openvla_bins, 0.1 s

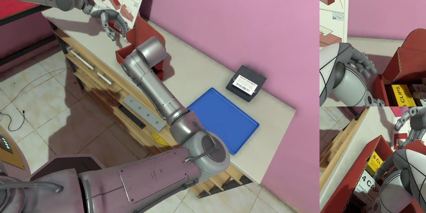R -71 -162 778, 16 35 92, -62 -69 37, 32, tips 13 17 134, 17 83 135, 7 48 68, -11 47 60. L -182 -323 792, 42 87 25, -69 49 -53, 53, tips 13 -16 134, 25 -86 135, 7 -86 135, -12 -86 131. Base. Camera 1372, 9 -53 -84

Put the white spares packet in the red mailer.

128 128 128 128 128 128 42 128 126 129 127 131 128 128 128 128 128 128 128 128 129 128 128 128 128 131 128 128 128 128 128 128 128 128 128 128 128 128 128 128 128
